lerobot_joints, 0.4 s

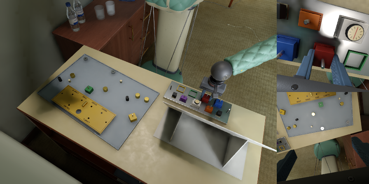R joints 115 35 -94 100 -68 97 -114, 736 -80 1364, 0 0 -100, 0 -100 0, 110. L joints 88 82 -117 122 73 -66 47, 538 494 865, 0 0 -100, 7 -100 0, 33. Torso joints 764. Camera 1184 457 1660, -49 -30 -82, -53 85 1
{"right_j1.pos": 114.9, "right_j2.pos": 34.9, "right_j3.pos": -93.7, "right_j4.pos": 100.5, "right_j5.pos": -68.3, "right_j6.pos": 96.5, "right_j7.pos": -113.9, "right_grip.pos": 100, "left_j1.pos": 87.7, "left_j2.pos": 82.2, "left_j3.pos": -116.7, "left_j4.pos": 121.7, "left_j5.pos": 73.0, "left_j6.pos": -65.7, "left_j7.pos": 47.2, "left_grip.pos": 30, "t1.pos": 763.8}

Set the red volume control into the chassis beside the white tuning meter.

{"right_j1.pos": 114.9, "right_j2.pos": 34.9, "right_j3.pos": -93.7, "right_j4.pos": 100.4, "right_j5.pos": -68.3, "right_j6.pos": 96.5, "right_j7.pos": -113.9, "right_grip.pos": 100, "left_j1.pos": 87.5, "left_j2.pos": 82.0, "left_j3.pos": -116.8, "left_j4.pos": 121.4, "left_j5.pos": 73.1, "left_j6.pos": -65.5, "left_j7.pos": 47.2, "left_grip.pos": 39, "t1.pos": 763.8}
